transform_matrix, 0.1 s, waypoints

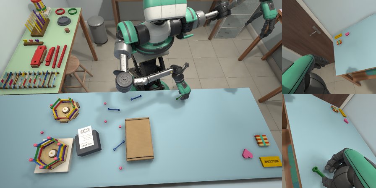R 434 61 38, 0 0 -100, 93 38 0, 16, tips 15 31 124, 21 63 125, 4 63 125, -12 63 121, -28 65 110. L 359 458 400, 1 0 -100, -100 0 -1, 96, tips 15 12 123, 21 -106 124, 4 -106 125, -13 -107 122, -28 -104 102. Base. Camera 768 -404 912, -44 19 -88, 37 93 1
right matrix: -0.377 0.926 -0.004 0.434 0.926 0.377 -0.003 0.061 -0.001 -0.005 -1.000 0.038; gripper: 0.016; thumb: 0.015 0.031 0.124; index: 0.021 0.063 0.125; middle: 0.004 0.063 0.125; ring: -0.012 0.063 0.121; little: -0.028 0.065 0.110
left matrix: -0.001 -1.000 0.010 0.359 -1.000 0.001 -0.002 0.458 0.002 -0.010 -1.000 0.400; gripper: 0.096; thumb: 0.015 0.012 0.123; index: 0.021 -0.106 0.124; middle: 0.004 -0.106 0.125; ring: -0.013 -0.107 0.122; little: -0.028 -0.104 0.102
base: 0.000 0.000 0.000

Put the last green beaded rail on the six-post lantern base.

right matrix: -0.371 0.929 -0.005 0.434 0.929 0.371 -0.004 0.061 -0.002 -0.006 -1.000 0.033; middle: 0.004 0.062 0.124; ring: -0.012 0.062 0.121
left matrix: 0.001 -1.000 -0.001 0.359 -1.000 -0.001 0.000 0.458 0.000 0.001 -1.000 0.400
base: 0.000 -0.001 0.000
